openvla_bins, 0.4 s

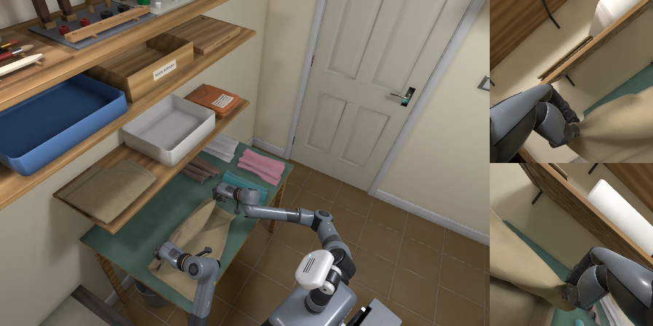R -148 170 1549, -50 40 77, -71 -69 -10, 0, tips 17 30 123, 23 46 123, 6 48 125, -13 48 121. L -324 360 1238, -52 37 77, 69 71 13, 0, tips 15 -31 123, 23 -46 123, 6 -46 124, -13 -48 121. Base. Camera 1365, 7 -70 -71

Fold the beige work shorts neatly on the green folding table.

143 147 130 121 136 119 0 128 128 128 128 128 128 128 128 128 128 128 128 157 161 133 117 138 115 0 128 128 128 128 128 128 128 128 128 128 128 128 128 128 128
